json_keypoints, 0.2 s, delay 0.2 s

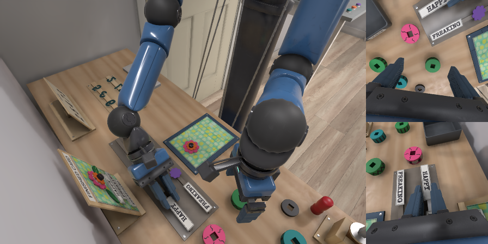R 572 188 38, 7 74 -67, 99 -10 0, 20. L 481 310 119, 1 0 -100, -69 -73 0, 94. Camera 709 342 556, -50 -44 -74, -68 73 3
{"right": {"points": [563.4, 99.0, 117.9, 552.5, 189.7, 37.6, 592.0, 185.7, 37.6]}, "left": {"points": [480.4, 310.2, 238.6, 442.1, 268.7, 118.3, 520.3, 351.6, 118.8]}}

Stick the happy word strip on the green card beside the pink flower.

{"right": {"points": [563.3, 98.1, 119.8, 554.3, 188.7, 39.5, 590.1, 185.1, 39.5]}, "left": {"points": [480.4, 310.1, 238.7, 442.1, 268.6, 118.4, 520.3, 351.6, 119.0]}}
